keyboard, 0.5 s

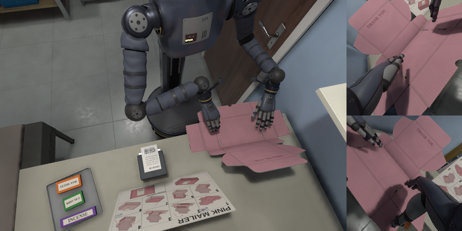R 227 875 350, 4 100 -8, 52 -9 -85, 96, tips 15 -12 123, 21 106 124, 4 106 125, -13 107 121, -28 104 102. L 493 905 403, -2 100 -9, 16 9 98, 29, tips 55 -104 74, 27 -143 97, 5 -153 102, -18 -145 98, -39 -123 85. Base. Camera 1739, 3 92 39, 100 -4 0

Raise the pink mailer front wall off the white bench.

R> f6 w3 e1 L> r1 w1 x1
